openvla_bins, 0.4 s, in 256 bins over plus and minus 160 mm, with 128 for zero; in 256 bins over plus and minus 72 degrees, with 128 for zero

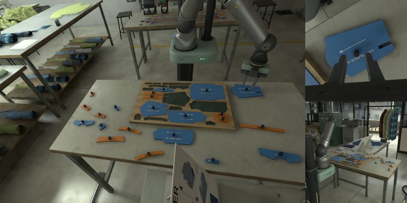R 503 -91 806, 12 70 71, 84 31 -45, 33. Base. Camera 616, -12 -70 -71

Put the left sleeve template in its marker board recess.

130 141 141 128 128 128 77 128 128 128
